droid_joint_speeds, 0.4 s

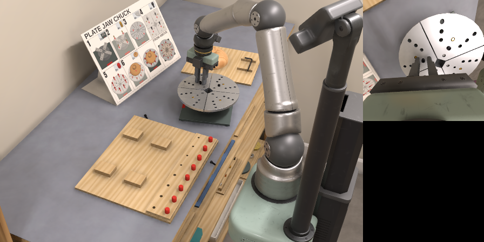R joints 53 29 17 99 -6 56 -116, 441 -322 102, 1 7 -100, -99 15 0, 19. Torso joints 479. Base. Camera -130 1112 1205, 32 -70 -65, -91 -42 0

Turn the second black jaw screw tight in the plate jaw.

[0.16, 0.00, 0.28, 0.07, -0.32, -0.07, -1.23, 0.83, 0.000, 0.000, 0.000, 0.000]
